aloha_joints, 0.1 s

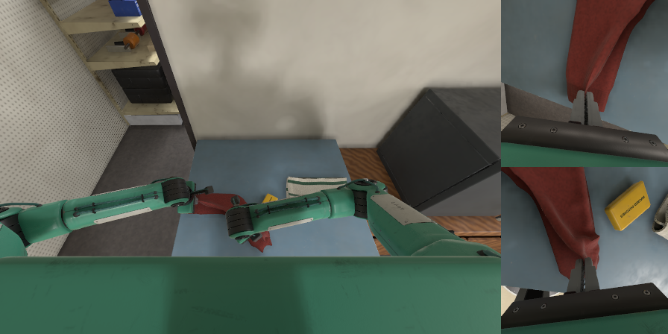R joints 48 15 -99 114 38 -107 67, 335 -23 871, 18 -26 -95, 53 -79 31, 3. L joints 40 53 -80 120 32 -73 -16, 454 230 871, 30 0 -95, -95 -2 -30, 3. Torso joints 789. Base. Head 0 54. Camera 127 2 1570, 58 0 -81, 0 -100 0
[0.705, 0.925, -1.392, 2.088, 0.564, -1.272, -0.286, 0.02, 0.838, 0.262, -1.727, 1.985, 0.658, -1.862, 1.166, 0.03, 0.789, 0.000, 0.000, 0.000, 0.000, 0.947]

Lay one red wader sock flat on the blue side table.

[0.635, 0.953, -1.417, 2.098, 0.420, -1.210, -0.229, 0.04, 0.835, 0.196, -1.816, 1.929, 0.633, -1.875, 1.229, 0.00, 0.789, 0.000, 0.000, 0.001, 0.000, 0.947]
